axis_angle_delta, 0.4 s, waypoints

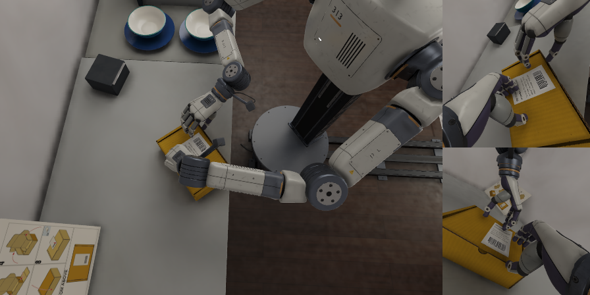R 528 -103 887, 46 8 -89, 88 6 46, 46, tips 14 11 124, 22 72 125, 4 72 125, -12 73 121, -28 75 109. L 610 -22 881, -9 10 -99, -19 97 11, 60, tips 15 -10 125, 21 -84 125, 4 -85 126, -13 -85 122, -27 -84 111. Base. Camera 662 229 1728, -19 -26 -95, -83 55 1

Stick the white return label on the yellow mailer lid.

right position: 0.9 -1.3 -2.7; rotation: 0.52 0.84 0.14 1.8; gripper: 3.4; thumb: 0.1 1.2 0.1; index: 0.0 0.0 0.0; middle: 0.0 0.0 0.0; ring: 0.0 0.0 0.0; little: 0.0 -0.1 0.0
left position: 0.4 0.4 -1.0; rotation: 0.82 0.53 0.22 1.6; gripper: 6.5; thumb: 0.0 0.0 0.0; index: 0.0 0.0 0.0; middle: -0.2 -0.9 0.2; ring: 0.0 0.1 0.0; little: -0.1 -0.3 -0.2
base: 0.0 0.0 0.0
